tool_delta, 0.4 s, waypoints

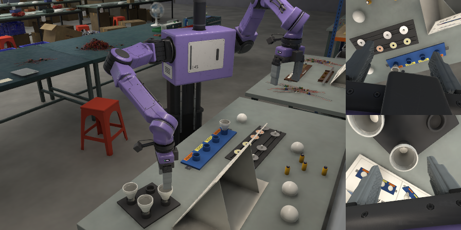R -33 646 832, 0 100 0, -21 0 98, 75. L 415 354 1036, 0 100 0, -91 0 -41, 94. Base. Camera 770, 0 43 90, 100 1 0

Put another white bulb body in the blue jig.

R499501550501501501497 L500500500 B500500500
